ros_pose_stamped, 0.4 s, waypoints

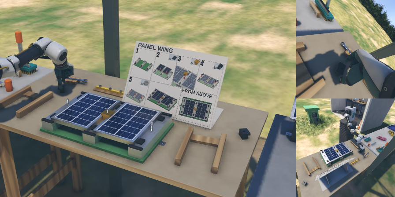R 637 -486 45, 0 0 -100, 98 19 0, 35, tips 15 12 124, 15 81 125, 6 44 75, -10 40 66, -21 39 59. Base. Camera -864 -1152 811, 87 15 -47, 17 -98 2
pose: {position: {x: 0.6369, y: -0.4861, z: 0.0451}, orientation: {x: -0.636, y: -0.772, z: 0.000, w: 0.000}}
gripper: {position: 0.0354}
thumb: {thumb_x: 0.0154, thumb_y: 0.0119, thumb_z: 0.1245}
index: {index_x: 0.0149, index_y: 0.0811, index_z: 0.1253}
middle: {middle_x: 0.0062, middle_y: 0.0436, middle_z: 0.0746}
ring: {ring_x: -0.0098, ring_y: 0.0400, ring_z: 0.0663}
little: {little_x: -0.0207, little_y: 0.0389, little_z: 0.0594}
base: {forward: 0.0000, left: 0.0000, turn_left: 0.000}

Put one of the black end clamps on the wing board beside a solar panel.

pose: {position: {x: 0.6361, y: -0.4861, z: 0.0305}, orientation: {x: -0.636, y: -0.772, z: 0.001, w: -0.001}}
gripper: {position: 0.0351}
thumb: {thumb_x: 0.0154, thumb_y: 0.0118, thumb_z: 0.1245}
index: {index_x: 0.0150, index_y: 0.0810, index_z: 0.1253}
middle: {middle_x: 0.0064, middle_y: 0.0437, middle_z: 0.0740}
ring: {ring_x: -0.0099, ring_y: 0.0401, ring_z: 0.0658}
little: {little_x: -0.0207, little_y: 0.0389, little_z: 0.0590}
base: {forward: 0.0001, left: -0.0001, turn_left: 0.000}
